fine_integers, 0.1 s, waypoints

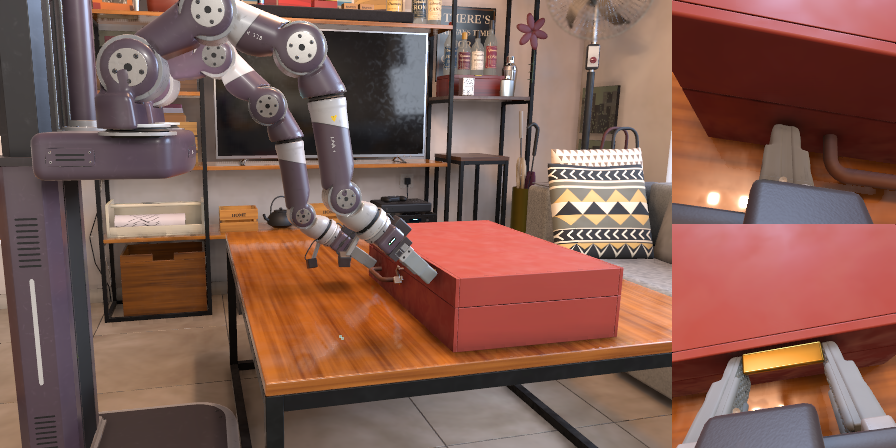R 583 -211 130, 74 1 -68, 1 -100 0, 60. L 578 139 58, 80 0 -59, 0 -100 0, 0. Base. Camera 177 -1239 423, 22 96 -18, 98 -22 0
58299,-21100,12969,-28680,-128,-12610,5997,57822,13889,5800,-28014,52,-14147,0,0,0,0

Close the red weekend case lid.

58533,-21025,12940,-28635,-24,-12751,6996,57526,13893,5759,-28022,50,-14140,0,-22,3,-3
